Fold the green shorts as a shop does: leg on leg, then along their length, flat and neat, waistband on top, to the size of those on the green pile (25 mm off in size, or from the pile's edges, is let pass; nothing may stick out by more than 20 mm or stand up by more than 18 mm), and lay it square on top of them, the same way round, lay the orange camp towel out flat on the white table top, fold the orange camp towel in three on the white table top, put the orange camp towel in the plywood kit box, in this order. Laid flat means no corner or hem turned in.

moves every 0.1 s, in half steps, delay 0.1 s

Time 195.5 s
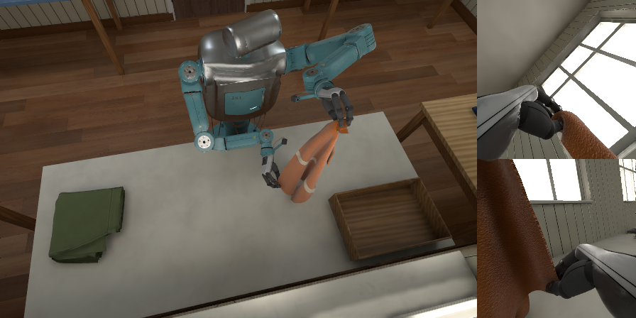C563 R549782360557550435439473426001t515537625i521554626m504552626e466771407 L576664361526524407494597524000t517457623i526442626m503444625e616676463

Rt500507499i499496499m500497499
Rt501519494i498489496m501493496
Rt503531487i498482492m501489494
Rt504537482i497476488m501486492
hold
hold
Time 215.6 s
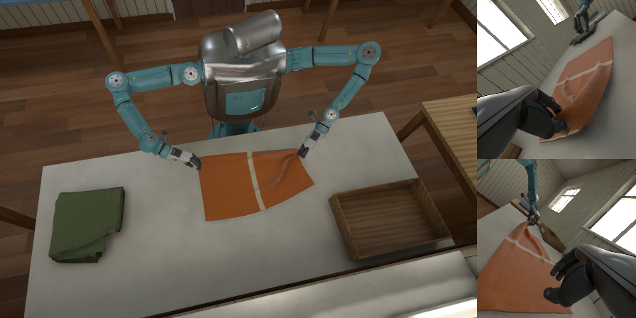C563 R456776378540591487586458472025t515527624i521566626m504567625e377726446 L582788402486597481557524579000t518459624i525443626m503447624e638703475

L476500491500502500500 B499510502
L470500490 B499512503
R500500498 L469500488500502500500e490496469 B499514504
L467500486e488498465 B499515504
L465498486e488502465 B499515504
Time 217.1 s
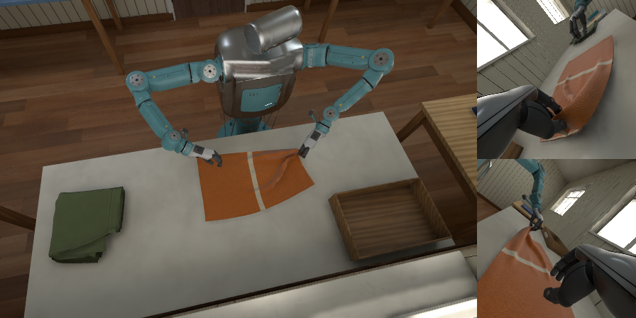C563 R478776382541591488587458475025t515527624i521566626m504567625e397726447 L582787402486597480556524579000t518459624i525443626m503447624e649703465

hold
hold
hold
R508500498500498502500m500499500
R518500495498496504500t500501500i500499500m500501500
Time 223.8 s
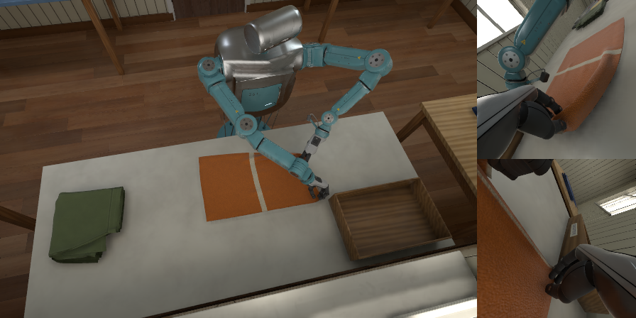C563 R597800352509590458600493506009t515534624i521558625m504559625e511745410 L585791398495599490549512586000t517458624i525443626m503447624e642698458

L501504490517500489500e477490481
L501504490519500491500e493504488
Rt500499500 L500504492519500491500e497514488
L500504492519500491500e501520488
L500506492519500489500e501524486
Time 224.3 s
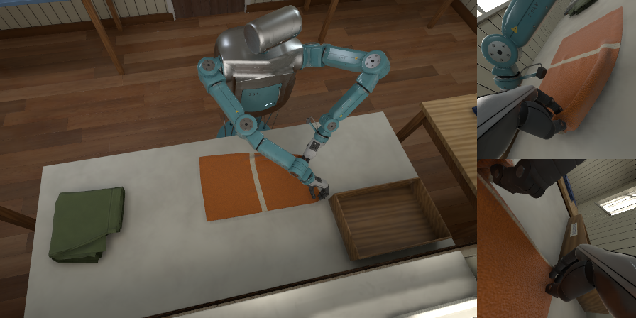C563 R596800352509590457600493506010t515535625i521560625m504559625e511745410 L586792397503600505549494587000t517459624i525443626m503447624e637696453

L502504492519500489500e499520486
L500504494514502493500e499518488
L500504496510502495500e500516492
Ri500502500
Rt500498500
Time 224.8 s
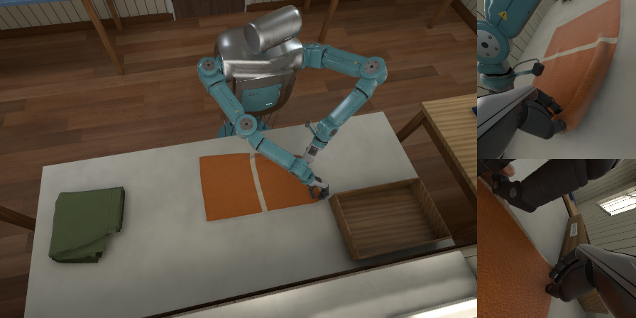C563 R596800352509590457600493506010t515535624i521560626m504559625e511745410 L586793396510598518549480585000t517459624i525443626m503447624e637701450

hold
Ri500502501
R500504498i500501501
hold
hold
hold
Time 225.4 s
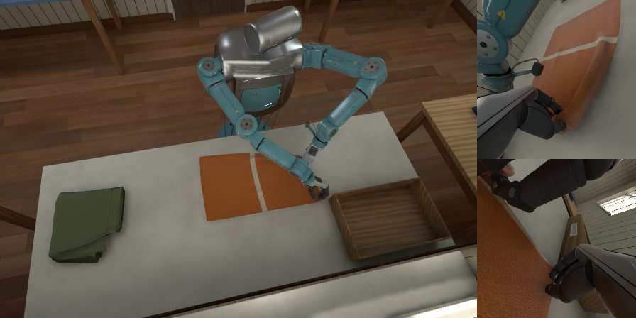C563 R597800352509590457600493506010t515534624i521560625m504559625e512745410 L586793395511598518549480585000t517459624i525443626m503447624e637702449

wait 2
Rt501500501 L498500500
hold
Ri500501500
hold
Rt500499500
hold
Ri501501501 L500504500
L500508500e506514498
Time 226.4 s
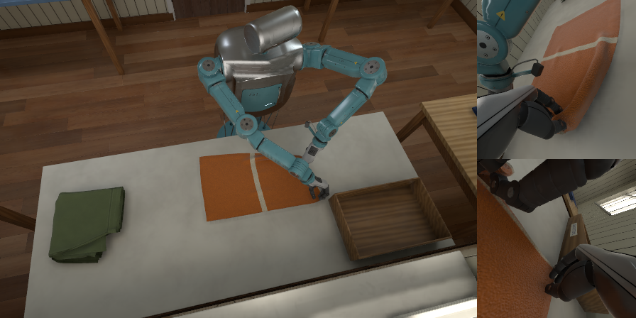C563 R597800352509590457600493506010t515534625i521560625m504559625e512745410 L586793395511598518549480585000t517459624i525443626m503447624e637702449

Rt500500499 L500510498e510522499
L502512498e508522498
R498506500i500501500 L502514498e506518498
R498506500500500500500 L500514498
L500510496
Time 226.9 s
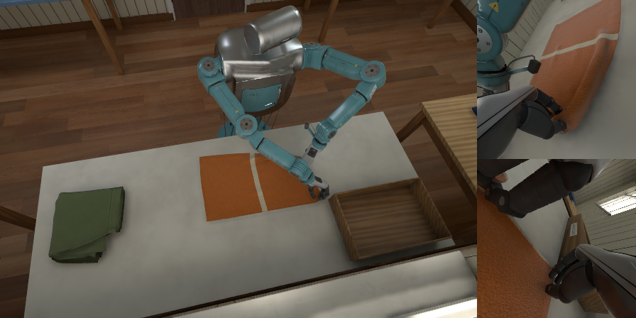C563 R597800352509590457600493506010t515534624i522560626m504559625e512745410 L586796395511598518549479585000t517459624i525443626m503447624e639706449

L500510496498500502500
L502510496496500504500
Rt500500501 L502508494494500504500
Ri499500500 L500508492492500506500
L499508490492500506500
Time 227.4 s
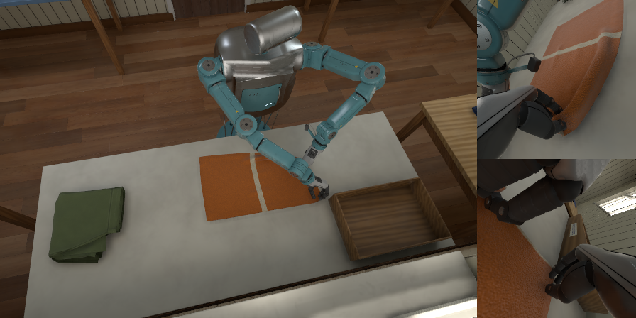C563 R597800352509590457600492506010t515534624i521560626m504559625e511745410 L586798394508599514549484585000t517459624i525443626m503447623e640708449

L499508488492500506500
L499508486492500506500
Ri501500500 L501506486492498504500
L501504488492498504500
L499504490
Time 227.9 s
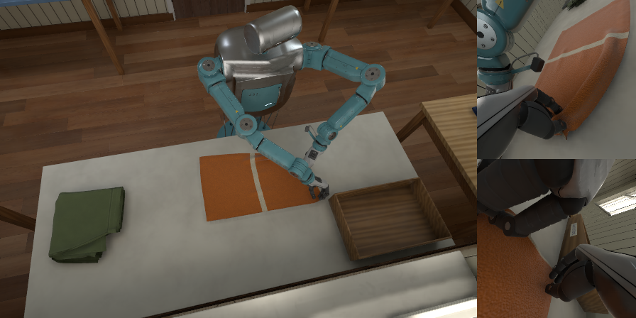C563 R597800352509590457600492506010t515534625i521559625m504559625e511745410 L586799390504600506549493587000t517459624i525443626m503447624e641711450

hold
hold
hold
Rt500499500 L498506500496502502500
L494508502492502506500t501479491i495516493m501505498
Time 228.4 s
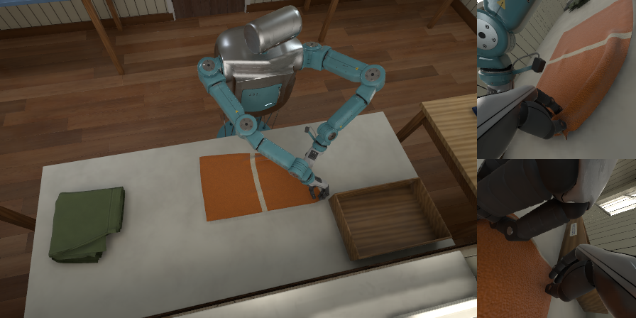C563 R597800352509590457600492506010t515534625i521559625m504559625e511745410 L585799389503600505549495587000t517459624i525443626m503447624e641711450

L494508504490502507500t499496497i496505497m501497500
L494508506490502507500t498504500i497500499m501496501
L496506508490502505500t499511501i498494500m500490502
Rt500499500 L498506508490502505500t500508501i498497500m500495501e513518515
L500504508490502505500t501513501i498492500m500491501e515516517
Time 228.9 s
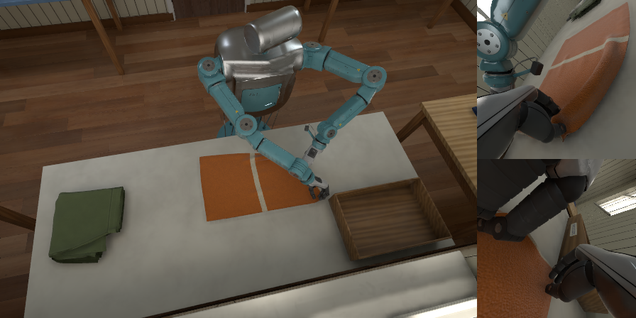C563 R597800352509590457600492506010t515534624i521559625m504559625e511745410 L584800390497600495551505586010t514464624i522439625m504440625e646717454

L497504510492504506500t501509501i499497500m500498500e515516517
L497504512492502508500t501513501i500494500m500495500e513512517
Rt501500500 L497502512490502507500i501498500m500498500e509506515
L499502514490502505500t502511500i501496500m500495500e509508515
L497502514490502505500i500498500m500497500e511508515
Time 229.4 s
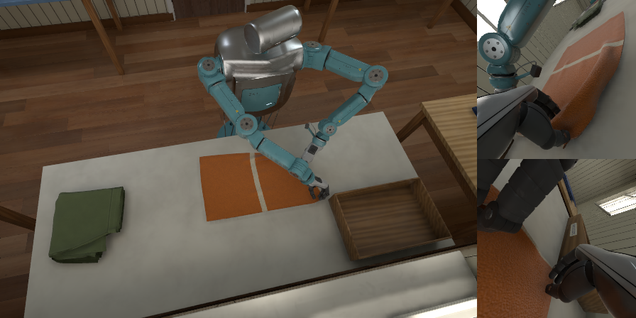C563 R597800352509590457600492506010t515534624i521559625m504559625e512745410 L583800393492599487552516584029t515477624i521433625m504433626e649719458

Ri499500500 L497502514494502506500t502508500i500496500m500496500e509504513
L497502514t501507500i500496500m500497500e507502510
L497504514t501508500i500495500m500496500e506504508
L497506516t501508500i500496500m500496500e504506506
L497506516t501508500i500496500m500496500e506506508
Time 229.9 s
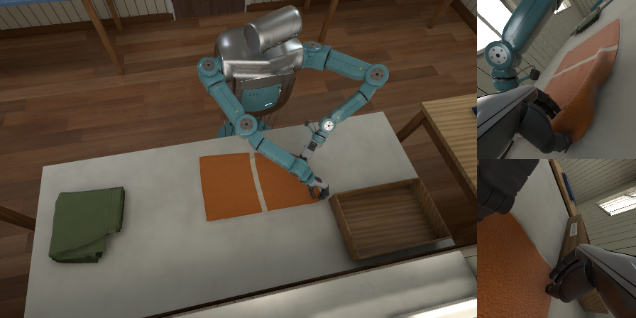C563 R597801352509590457600492506010t515534624i520559625m504559625e511745410 L582799396489598483553520582041t515483624i521427625m504427626e651720460

Ri501500500 L497506518t501508501i500497500m500496500e506506508
L497504520t502509501i500497500m500496500e506504508
L497504518e504502506
L497506512i500498500e504502504
Lt502505500i500499500e502506502
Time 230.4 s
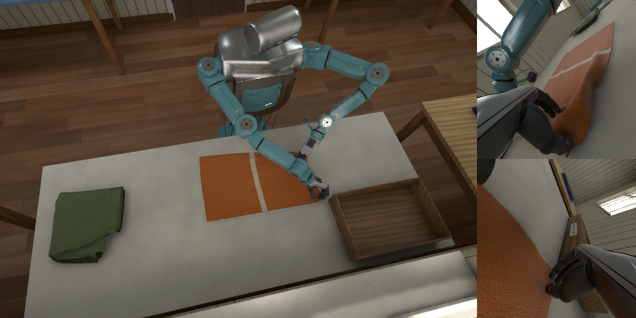C563 R597800352509590457600492506010t515534624i521559625m504559625e512745410 L581799400489598483553520582050t515488624i521423625m504422626e652720462

Lt502504500
L500506500498500502500
Lt502503501
Ri500501500 Lt502502501
Lt502501501
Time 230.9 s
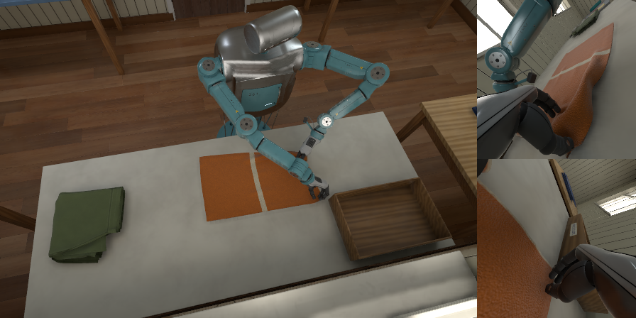C563 R597800352509590457600492506010t515534624i521559625m504559625e512745410 L581799400489598482553521582052t515488624i521422625m504422626e652720462

L500508506t502500501
L499508512500504500500e500502502
L497508518500506502500t503500501e502496504
L495506522500506502500t504502500e504498506
L497506524500506502500e505502510
L499506524500506502500e507502512
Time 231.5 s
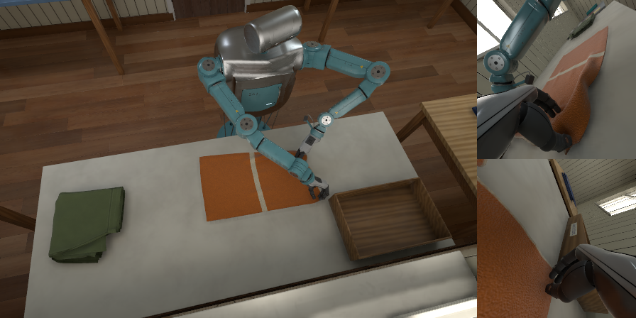C563 R597801352509590457600492506010t515535624i521559625m504559625e512745410 L580799404488598483556521580047t514483625i521422625m504422626e652718463

L499506524500506502500t503505500e507500512
Rt501499501 L499506524500506502500t502505500e505498510
L499504522500506500500
Ri501500501 L499506524500506500500t502506501
L499506524500506502500t501506501
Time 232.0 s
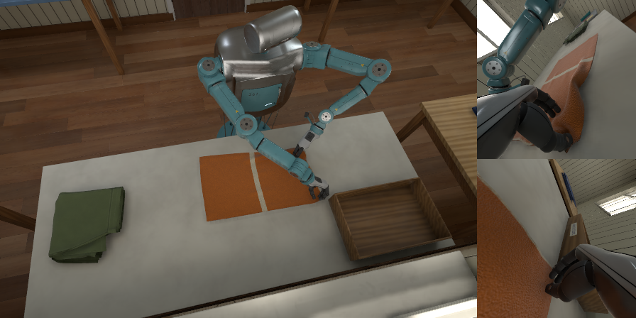C563 R597801352509590457600492506010t515535625i521559625m504559625e512745410 L580799409487598483560521577046t516483624i521422625m504422626e653717465

L499504524500506502500
Ri500501500 L499506524500508502500t501507501
Rt501499500 L499506524500508500500t501507500
L499506524500506500500t501507500
L499506524500506502500
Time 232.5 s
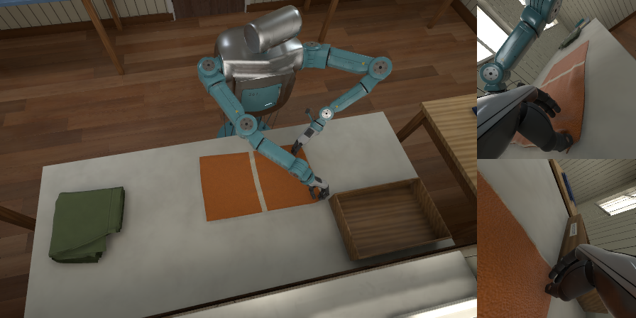C563 R597800352509590457600492506009t515535625i521559625m504559625e512745410 L579799415486598484565522573047t516483625i521422625m504422626e655717469

L499506518t501507500
L499506510500502502500
hold
hold
R500502500t500498500 L502502502
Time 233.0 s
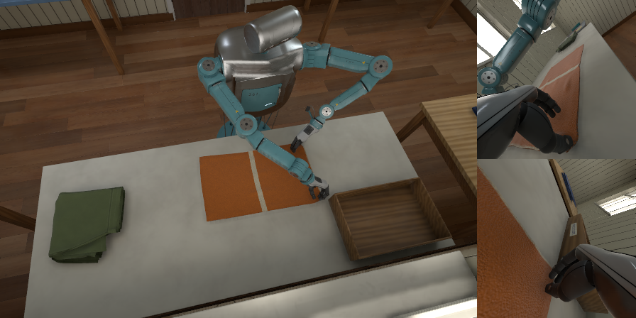C563 R597800352509590457600492506010t515534625i521559625m504559625e512745410 L579799419485597484567522570048t515485624i521422625m504422626e656717471

R500498500 L502498502500500500500
R498490502 L502490504
R498484502t500498500i499503501m500502500 L502482502t501503501
R496476502t500499500i499502500 L504476502500502500500t500499501
R496472502t500499500i500502500m500503500 L506474502t499495500
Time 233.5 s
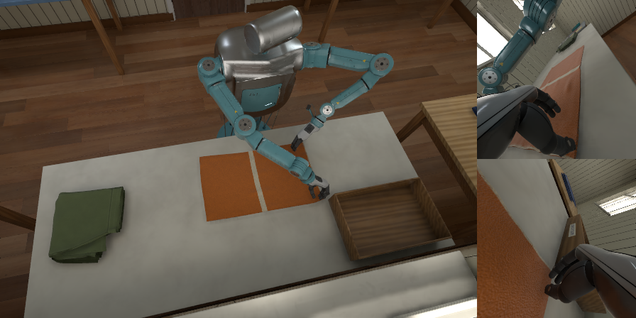C563 R596798352509590457600493506013t515532625i521561626m504560625e510744408 L579796419485597484568522570054t516491625i521422625m504422626e656715472

R492470502502498502500t500498500i500502499m500503500 L508474502502506498500
R488470501504496502500 L512474505502508498500t499496499
R484466503506496502500t500495500i500505500m500504500 L518474505502508496500
R476468505506496502500t500498500i500502500m500502500 L524476507502510496500
R470466506506496502500t500494500i500506500m500506500 L532476508504510496500
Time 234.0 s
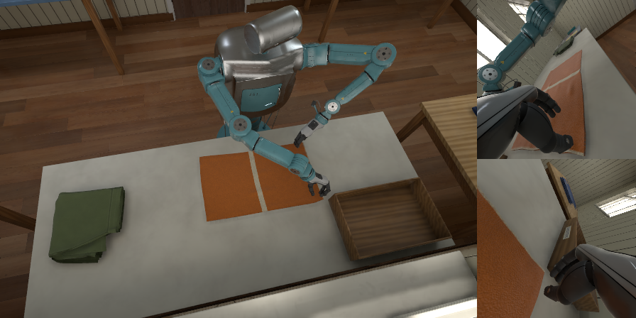C563 R593790353509591460600494508021t515529625i521565625m504565625e505740405 L583789421486598486572520566048t515485624i521422625m504422626e655705475

R462466504506496502500t500498500i500502500m500502500 L538476508504510496500
R458462506504496502500t500493500i500507500m500507500 L544476508504510496500
R454462505504496502500t500498500i500501500m500501500 L547478511504510496500
R452466505506496504500t500493500i500506500m500506500 L547478511502510496500
R456470506t500498500i500501500m500501500 L545482510502508496500
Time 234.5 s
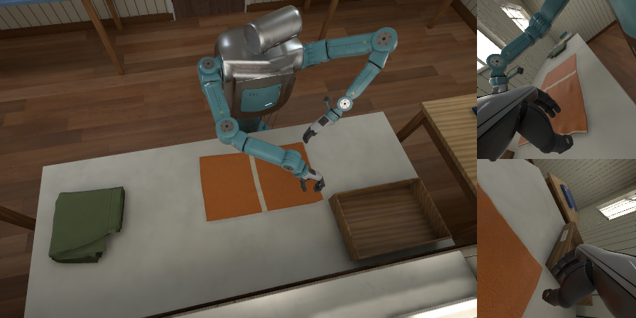C563 R582780355508593464599496511032t515523625i521570625m504570625e492735398 L594783423487599490578516560048t515485624i521422625m504422626e651691481

R468476506504498502500t500493500i500507500m500507500 L536488508504508498500
R478484503504498502500t500494500i500506500m500506500 L524492503504506498500
R488492501 L512496501502504498500
hold
R500500500
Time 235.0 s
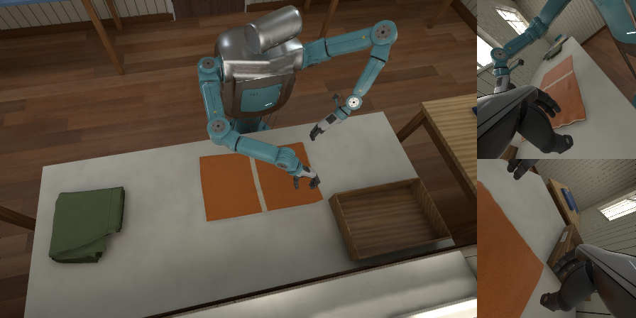C563 R576776356507594466599497513047t515516625i521578625m504578626e484732396 L601780425488599492582514556048t515485624i521422625m504422626e648685485

hold
hold
L500500500
L504498498498498500500
L510496495496494500500
L519492491494490500500
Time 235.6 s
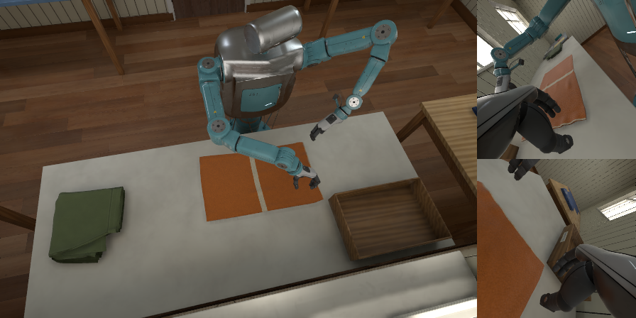C563 R576775356507594466599497513048t515515625i521578625m504578626e484732396 L601780424488599492581514556048t515485624i521422625m504422626e648685485

L525488487490488499500
L533484484488484499500
L539482482486480501500e510508539
L545480480484478501500e512510545
L551480481484474501500e513518549
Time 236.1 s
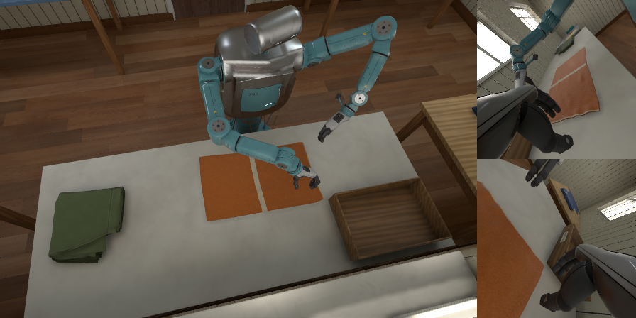C563 R576775356507594466599497513048t515515625i521578625m504578626e484732396 L609776420490597480572521566048t515485624i521422625m504422626e651687493

L555480481482472503500e515526555
L555482483482472503500
L555486487484470505500
L551490489486470505500
L545494488488472507500
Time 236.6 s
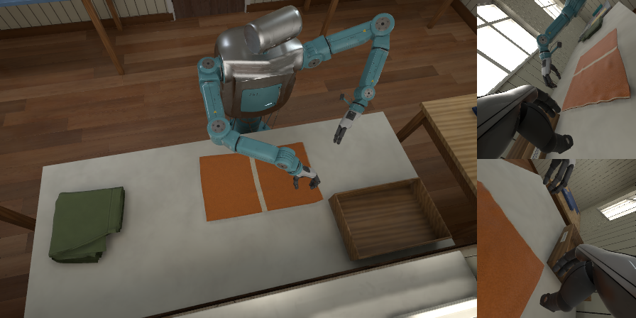C563 R576776356507594466599497513048t515515625i521578625m504578626e484732396 L624771415494593463553534578048t515485624i521422625m504422626e655695507

L537502488489474509500
L527510489491478512500
L511516489493482514500e515572525
L495520484497488514500e514578509
L475524479501494514500e512580493
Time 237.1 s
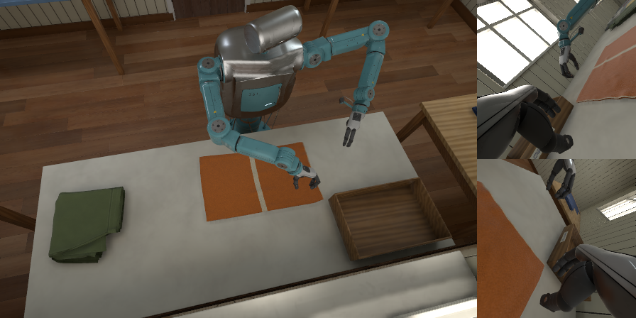C563 R576775356507594466599497513048t515515625i521578625m504578626e484732396 L630773412493589454532545583048t515485624i521422625m504422626e658710516

L459524476503502512500e513576483
L443522475505508512500e510568470
L427518476507516510500e508562456
L415518477508522508500e505554446
L407510479508528504500e503538436
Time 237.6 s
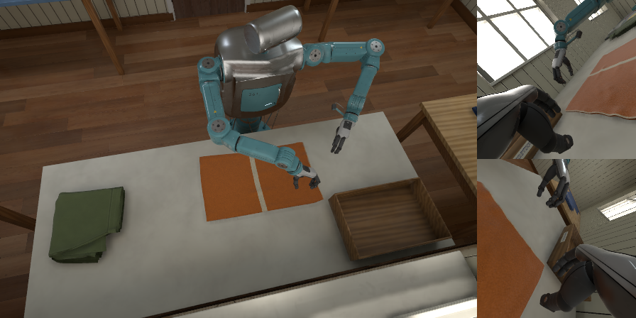C563 R576775356507594466599497513048t515515625i521578625m504578626e484732396 L616779406480589460532545583048t515485624i521422625m504422626e661730511

L401506487508534500500e500528428
L398502494508538496500e498518426
L402500503508542494500e494506422
L407498511509544490500e492494421
L417498516507544486500e490484425
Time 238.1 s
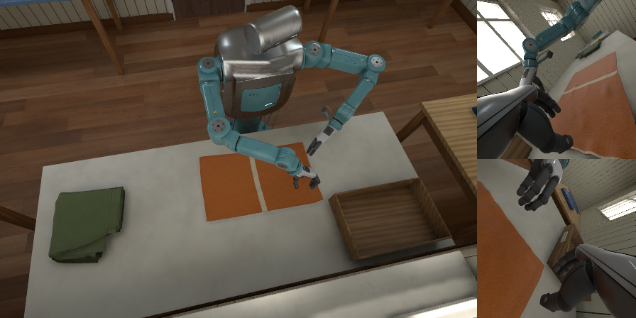C563 R576776356507594466599497513048t515515625i521578625m504578626e484732396 L590781404471593476559537571048t515485624i521422625m504421626e661736492

L427498522507542484500e486476429
L438498527507542482500e486468435
L450498529507540482500e483462441
L462500530505538482500e481460447
L472500529505534480500e482458455
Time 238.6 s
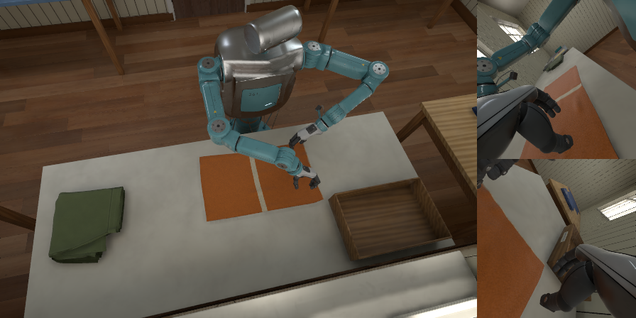C563 R576776356507594466599497513048t515515625i521578625m504578626e484732396 L573780411480597491587522545048t515485624i521422625m504421626e657729474

L482500527505530480500e482458461
L489500523505526482500e482458467
L493502520505522486500e485462475
L497500516505518488500e485468479
L501500514505514488500e489472485
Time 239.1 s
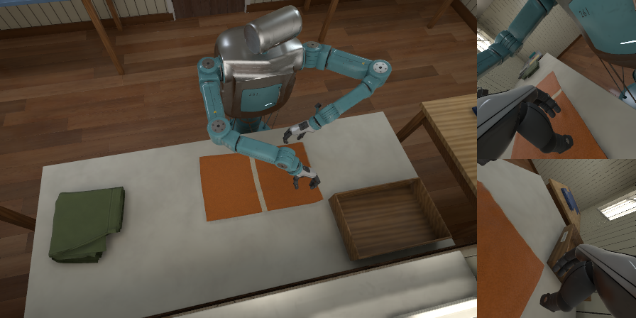C563 R576776356507594466599497513048t515515625i521578625m504578626e484732396 L570781418494600498597506523048t515485624i521422625m504421626e653719464

L501500512503512490500e489476487
L502500508502508494500
hold
hold
hold
B502501502
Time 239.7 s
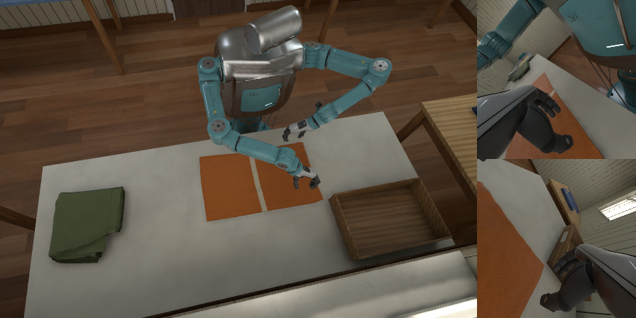C563 R576776356507594466599497513048t515515625i521578625m504578626e484732396 L570781420500600500599500515048t515485624i521422625m504421626e651714462

B508508510
B516516521
L506502498500500500500 B520520526
B515515519
hold
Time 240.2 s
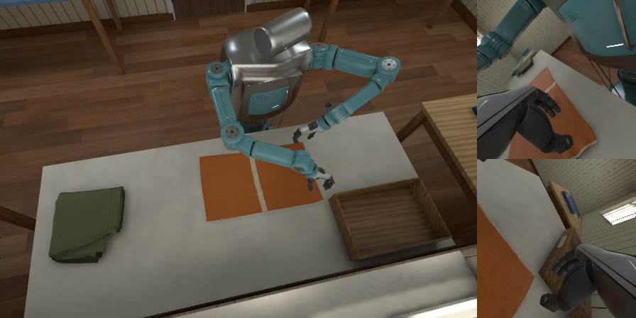C563 R594776354509594467598497519048t515515625i521578625m504578626e497732390 L585781418500600500598500521048t515485624i521422625m504422626e660714464

hold
hold
hold
hold
hold
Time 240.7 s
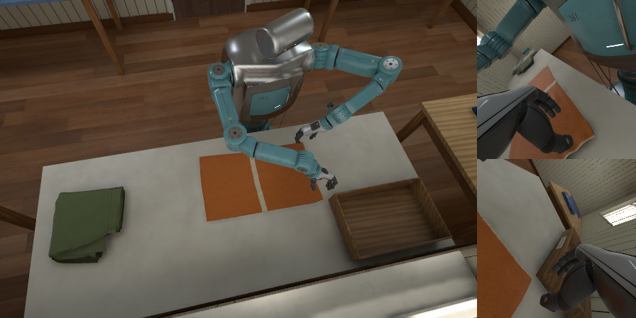C563 R594776354509594467598497519048t515515625i521578625m504578626e500732389 L585781418500600500598500522048t515485624i521422625m504421626e662714465

hold
L500500500
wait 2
R500510500502500500500 L498506500
R500522500504500500500 L496516500
R502536498506498500500 L492526500500500502500
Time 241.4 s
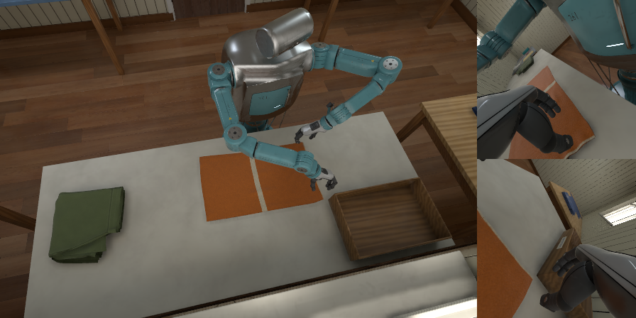C563 R594777354509594468598497519048t515515625i521578625m504578626e500733389 L584782419500600500598500522048t515485624i521422625m504421626e662714465

R502546498506498498500 L488534499
R502552498506498498500 L486538499500500502500
R502552498508498500500 L488538499500500502500
R502546498508500500500 L490536499498502502500
R502542498506500500500 L492534500498502502500
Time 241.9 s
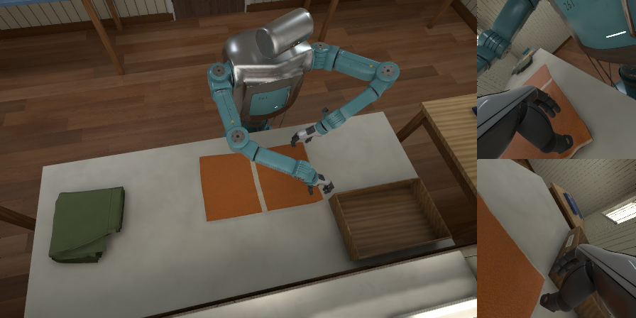C563 R595789354510596474598496520048t515515625i521578625m504578626e503740391 L581791418498600500598502521048t515485624i521422625m504421626e661718461

R500536500504498498500 L494530500e495510490
R500532500504498498500 L498528502500500502500e494508492
R500528500502500500500 L500524500
R500526500 L500522500
R500520500 L500520500
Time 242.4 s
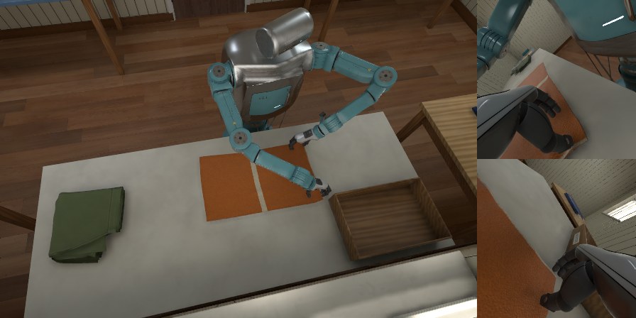C563 R595798354510597477598494521048t515515625i521578625m504578626e506745393 L580798418497600499598503521048t515485624i521422625m504421626e660722459

R500516500 L500516500
R500510500 L500512500
R500506500t500502500i500498500m500498500 L500508500t500498500i500502500m500502500
R498506498t501503500 Lt500493499i500505499m500503499
Rt501504500i500497500m500497500 L498506500t501484498i500510499m500506499
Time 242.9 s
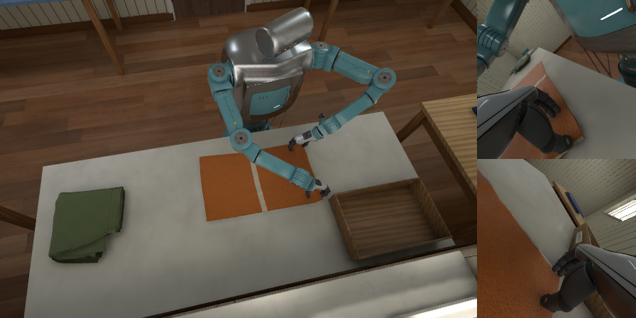C563 R595800354510597477598495521048t514515624i521578625m504578626e507746393 L580801418497600499598503521048t515485624i521423625m504422626e659724458

R496506498t501507499i500497499 Lt502474495i499516497m500509498
R494506498t502518497i500490498m500495498 L496504500t503471493i499518496m500511498
R494506498502500498500t503529493i500483496m500491497 L496504500500500502500t502480494i499515496m500510498
R496504500t503530491i500482496m500490497 Lt501491497i500509498
R496502500500500498500i500486497m500491498 L498500498t500501501i500502500m500501501
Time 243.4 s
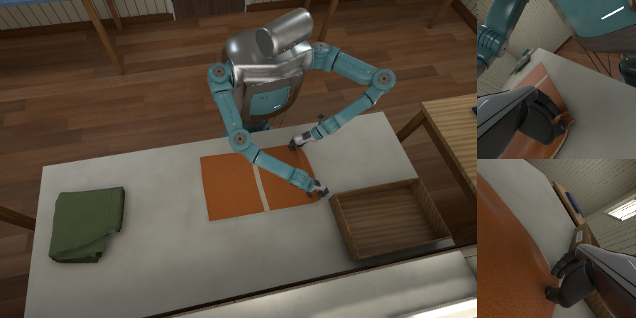C563 R594801354510597478598494520016t516536621i521564623m504570623e505747393 L579801418496600499598504521005t517458619i520439622m504436623e659724457

R496500500t501509498m500493500 L496500498t499510504i501496502m500497502
R494502498500498498500t500501501i500497500m500497501 Lt498516505i501492503m500495503
R494502498t500499502i500498501 L496502500i501493502m500496502
R494502498500500498500t499496503i500499501m500499501 L496502500500500502500t499512503i500494502
R496502500t499495503i500499501 L496504500i500498501m500501501
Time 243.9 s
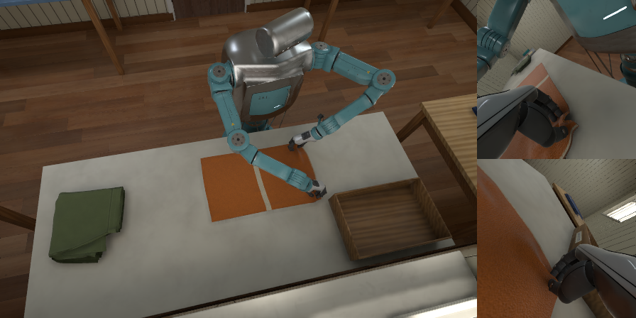C563 R593801354512597477597493521005t516542620i521560624m504563623e504747393 L578801418496600499598504521021t515469623i521434625m504433625e658724457

R496504500502500498500t499494502i500501500m500500501 L496506500
R494504498t500493502i500502501 Lt500501501i500503500m500502500
R494504498500500498500t500492502i500503501m500501501 L498506500t501495499i500504499
R494504498500500498500t500495502i500501501m500499501 L496508500500500502500t501484496i500511497m500505498
R494504498500498498500t500500501m500499500 Lt503473491i499516495m500508497
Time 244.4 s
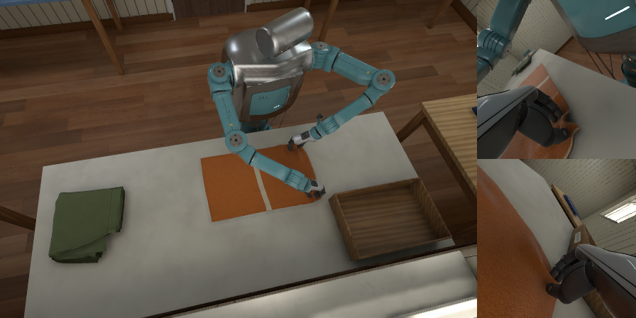C563 R592801354514596478597490521012t515535623i521562625m504563625e502748392 L577801418495600499598505521021t515471624i521436625m504435625e658724456

R494504498502498498500t501509498i500494498m500497499 L496506498500500504500t503472488i499517493m500509496
R492504498502500498500t502518493i499487495m500494497 L496502498t503480491i499513494m500507497
R494504498500500496500t503524489i499483493m500491496 L496502500i499514495
R494502498500498494500t503522490i499485495 L496502500500500502500t503481491m501506498
R494502498500498494500i499485494 L496502500500500504500t503480491
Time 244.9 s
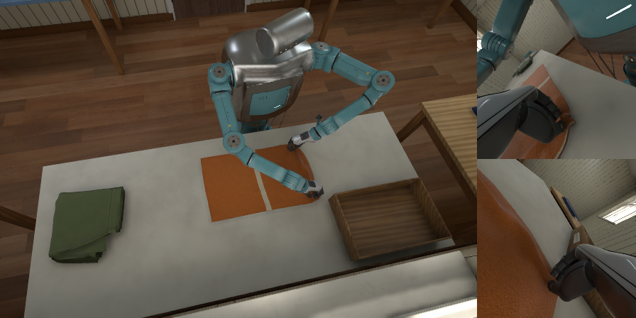C563 R590801353517596479597488522002t515542622i521558623m504559624e499749392 L576801417493600498598507521002t515459621i520442623m504440623e658725456

R494502498502498494500m501493497 L496502498500500504500t503479491i500515494m501507498
R496502500502500494500t504523489i499484493m501492497 L496502498500500504500i500516494m500508498
R496502498500500496500 Lt503478490m500508497
R496502498500500498500 Li499517493m500509497
R498502500m500491497 Li499517493
